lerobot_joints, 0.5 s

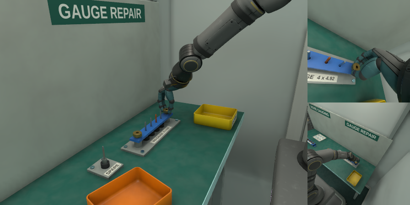R joints 6 18 0 113 -42 20 59, 524 -75 854, -1 0 -100, 88 -47 -1, 19, tips 13 24 104, 20 56 105, 5 56 104. Torso joints 462. Base. Camera 199 552 1142, 49 -80 -35, -86 -51 -3
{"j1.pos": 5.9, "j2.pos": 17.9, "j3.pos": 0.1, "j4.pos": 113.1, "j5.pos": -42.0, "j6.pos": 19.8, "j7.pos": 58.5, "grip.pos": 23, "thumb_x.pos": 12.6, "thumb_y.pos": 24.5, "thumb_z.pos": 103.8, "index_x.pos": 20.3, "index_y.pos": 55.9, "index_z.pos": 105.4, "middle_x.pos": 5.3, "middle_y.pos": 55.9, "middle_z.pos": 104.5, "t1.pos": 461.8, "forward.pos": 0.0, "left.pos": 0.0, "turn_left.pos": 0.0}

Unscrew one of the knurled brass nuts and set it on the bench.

{"j1.pos": 64.7, "j2.pos": 33.9, "j3.pos": 56.2, "j4.pos": 107.6, "j5.pos": -13.1, "j6.pos": 22.4, "j7.pos": -29.6, "grip.pos": 4, "thumb_x.pos": 14.9, "thumb_y.pos": 43.8, "thumb_z.pos": 97.3, "index_x.pos": 18.4, "index_y.pos": 43.9, "index_z.pos": 101.7, "middle_x.pos": 4.4, "middle_y.pos": 46.4, "middle_z.pos": 101.1, "t1.pos": 460.3, "forward.pos": -0.1, "left.pos": 0.1, "turn_left.pos": 0.0}
